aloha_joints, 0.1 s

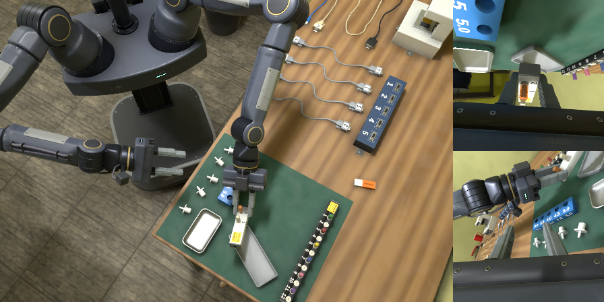R joints 45 82 66 104 -43 14 -6, 523 33 149, 30 92 -27, 52 -39 -76, 44. L joints 29 62 38 87 63 -17 47, 684 157 77, 69 -29 -66, 51 85 16, 29. Torso joints 539. Camera 935 40 1084, -39 12 -91, 33 95 -2
[0.503, 1.080, 0.655, 1.521, 1.098, -0.295, 0.822, 0.27, 0.778, 1.429, 1.157, 1.807, -0.744, 0.251, -0.112, 0.40, 0.539]

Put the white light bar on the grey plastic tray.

[0.436, 1.109, 0.648, 1.458, 1.180, -0.407, 0.890, 0.00, 0.778, 1.429, 1.157, 1.807, -0.744, 0.252, -0.113, 0.40, 0.539]
